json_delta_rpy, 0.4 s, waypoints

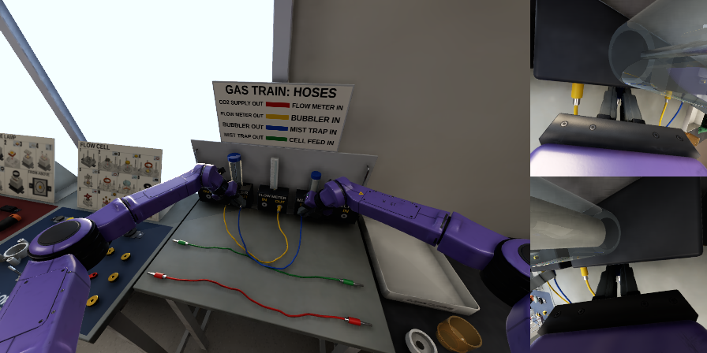R 639 -79 918, 38 39 -84, -7 -89 -45, 12. L 660 174 917, 31 -46 -84, -8 -89 46, 12. Base. Camera 130 12 1425, 82 10 -56, 12 -99 0

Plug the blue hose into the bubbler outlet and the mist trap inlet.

{"right": {"position": {"x": 1.2, "y": -0.7, "z": -0.1}, "rotation": {"roll": 0.0, "pitch": -0.8, "yaw": -0.7}, "grip": 0.00}, "left": {"position": {"x": 2.0, "y": 0.3, "z": 0.9}, "rotation": {"roll": -0.3, "pitch": -1.6, "yaw": 0.5}, "grip": 0.00}, "base": {"forward": 0.6, "left": 0.0, "turn_left": 0.0}}
